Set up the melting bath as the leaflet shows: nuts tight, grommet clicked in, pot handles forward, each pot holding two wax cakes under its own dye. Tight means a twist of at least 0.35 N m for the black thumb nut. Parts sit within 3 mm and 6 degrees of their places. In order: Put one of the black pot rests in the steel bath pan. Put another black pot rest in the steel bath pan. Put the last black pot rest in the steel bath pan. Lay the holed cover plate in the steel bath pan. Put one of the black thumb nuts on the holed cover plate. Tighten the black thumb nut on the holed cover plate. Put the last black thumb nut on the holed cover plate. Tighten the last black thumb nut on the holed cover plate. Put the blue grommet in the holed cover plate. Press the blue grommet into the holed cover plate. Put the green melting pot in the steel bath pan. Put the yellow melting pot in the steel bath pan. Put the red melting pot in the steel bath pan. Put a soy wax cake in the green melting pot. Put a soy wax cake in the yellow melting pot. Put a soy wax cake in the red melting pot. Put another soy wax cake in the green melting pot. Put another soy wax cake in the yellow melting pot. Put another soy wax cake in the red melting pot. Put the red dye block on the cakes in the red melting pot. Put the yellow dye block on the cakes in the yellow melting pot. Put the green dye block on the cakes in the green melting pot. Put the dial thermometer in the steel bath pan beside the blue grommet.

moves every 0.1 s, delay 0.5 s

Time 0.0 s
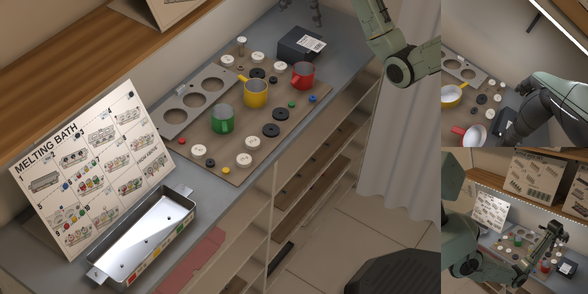C547 R560795670500600500426500567115t519487648i527625649m505626650r484626645e627790599

hold
B500500501
B500500505
B500500509
B500500514
B500500519
B500500523
R499500499 B500500527
B500500532
B500500536
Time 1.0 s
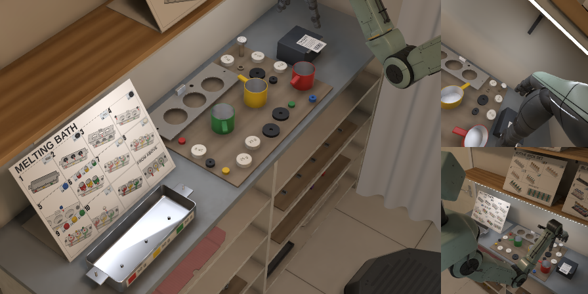C547 R558795668500600500425500566115t519487648i527625649m505626650r484626645e626790599

B500500539
B500500543
B500500547
B500500550
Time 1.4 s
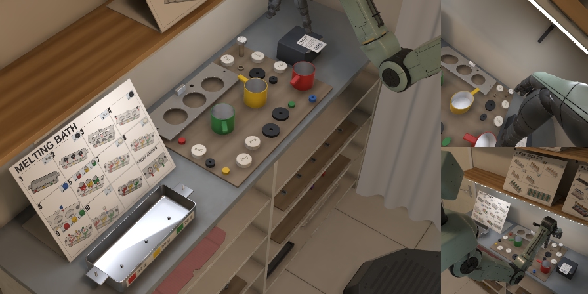C547 R550795660500600500421500561115t519487648i527625649m505626650r484626645e622790595

R500500499 B500500553
B500500556
B500500559
B500500561
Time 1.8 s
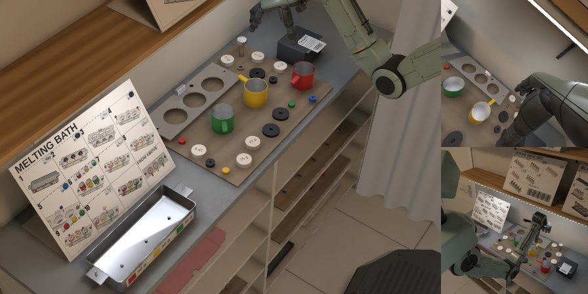C547 R536795643500600500414500551115t519487648i527625649m505626650r484626645e616790588

B500500564
B500500566
R500499499 B500500567
B500500568
